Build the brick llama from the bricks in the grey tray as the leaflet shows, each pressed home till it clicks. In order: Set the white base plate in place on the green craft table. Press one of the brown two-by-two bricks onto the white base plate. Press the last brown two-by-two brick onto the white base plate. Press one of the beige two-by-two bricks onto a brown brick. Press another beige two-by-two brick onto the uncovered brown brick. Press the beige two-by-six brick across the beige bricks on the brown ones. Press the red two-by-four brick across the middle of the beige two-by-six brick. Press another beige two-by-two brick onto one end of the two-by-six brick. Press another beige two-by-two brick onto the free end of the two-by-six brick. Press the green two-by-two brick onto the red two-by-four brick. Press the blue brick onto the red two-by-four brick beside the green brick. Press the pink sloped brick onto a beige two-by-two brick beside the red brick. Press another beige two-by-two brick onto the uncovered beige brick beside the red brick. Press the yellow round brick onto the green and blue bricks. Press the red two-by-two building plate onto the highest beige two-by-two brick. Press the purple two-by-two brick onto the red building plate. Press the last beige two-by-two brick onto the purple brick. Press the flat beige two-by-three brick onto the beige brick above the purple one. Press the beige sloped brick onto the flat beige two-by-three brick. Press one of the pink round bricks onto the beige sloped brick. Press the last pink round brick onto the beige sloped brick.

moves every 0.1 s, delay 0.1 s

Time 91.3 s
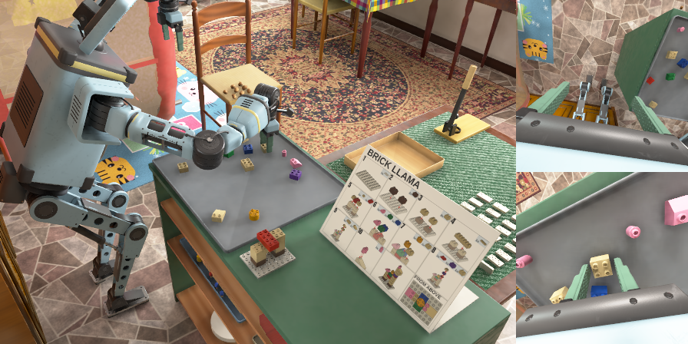C539 R510762604500600499540499409043e464720544 L424688668500600500554500416110e368653718

hold
R500500500500500500460
R500500500500500500460
R500500500500500500463
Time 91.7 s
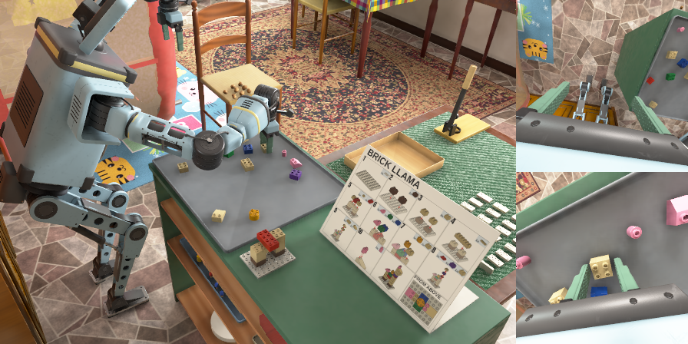C539 R510762604500600499540499409031e464720544 L424688668500600500554500416110e368653718

hold
hold
hold
R500489500
R499478497
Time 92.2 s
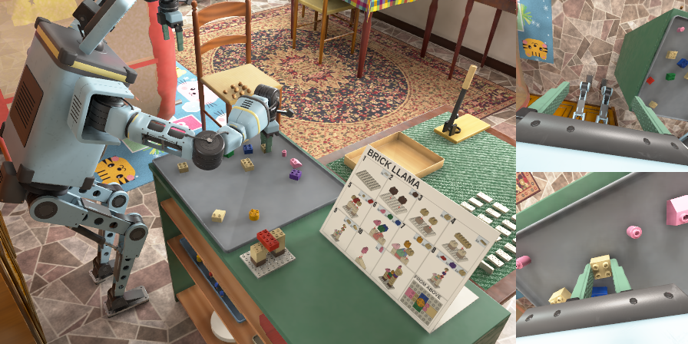C539 R510762604500600499540499409030e464720544 L424688668500600500554500416110e368653718

R499474484500499500500
R498476468
R498483456500498500500
R497490449
